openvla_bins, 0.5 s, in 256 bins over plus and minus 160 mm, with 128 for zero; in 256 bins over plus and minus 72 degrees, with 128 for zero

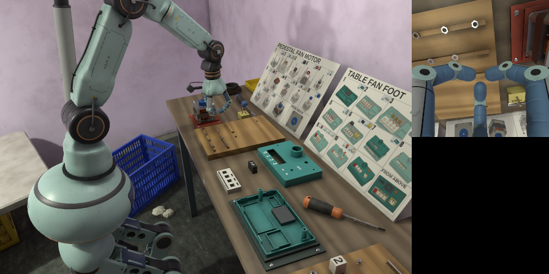R 40 -94 1238, 9 86 50, 42 -49 76, 15, tips 0 -15 132, 13 8 132, -14 8 133. Base. Camera 633, -9 -86 -50

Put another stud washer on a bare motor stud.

132 156 104 127 115 120 27 128 128 128 128 128 128 128 128 128 128 128 128
